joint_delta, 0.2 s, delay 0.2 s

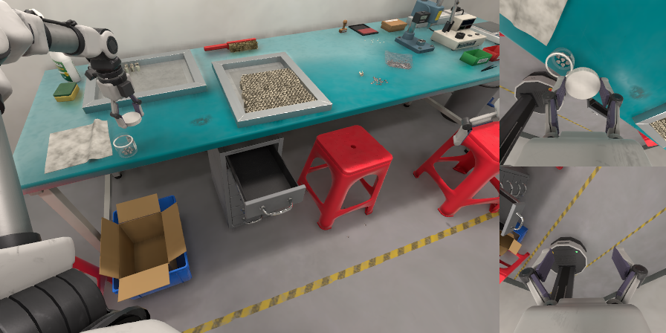R joints 132 0 61 0 -70 0, 679 -247 959, 0 0 -100, 0 -100 0, 96. L joints 138 48 70 -38 -63 69, 537 631 856, 1 0 -100, 100 -8 1, 56. Torso joints 516. Camera 127 36 1327, 61 29 -74, 43 -90 0

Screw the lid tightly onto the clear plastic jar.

R498500497499500500500 L608592595358478712490
